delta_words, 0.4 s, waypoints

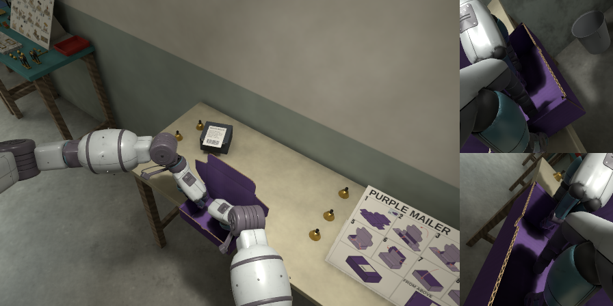R 13 986 545, 17 97 19, -69 -3 73, 17, tips 19 31 152, 23 82 154, 9 55 83. L -98 972 624, 5 98 19, -79 -8 61, 7, tips 22 -40 152, 23 -80 154, 9 -55 84. Base. Camera 1809, 2 75 66, 100 -3 0

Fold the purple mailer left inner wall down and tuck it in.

R right 1 down 17 away 2 tipleft 1 close 3t503503500i500499500m500500505 L left 1 down 6 away 4 tipaway 0 close 6t502484496i502515496m500500500 B500500500
